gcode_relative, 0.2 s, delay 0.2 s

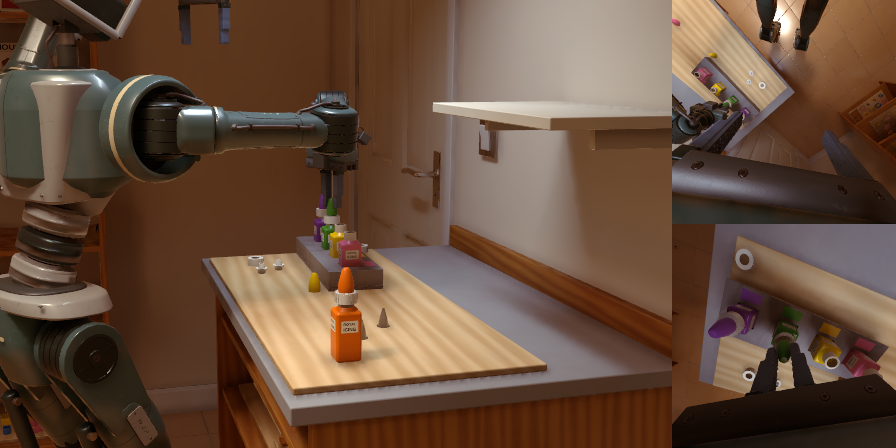R 550 -179 1013, 3 1 -100, -3 -100 -2, 19. L 408 60 1360, 0 0 -100, 0 100 0, 110. Base. Camera -931 -1434 1320, 75 63 -18, 64 -77 0

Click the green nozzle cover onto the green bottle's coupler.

T1 G91 G1 X0.0 Y-0.1 Z15.8 A0.0 B0.0 C0.0 S9.8
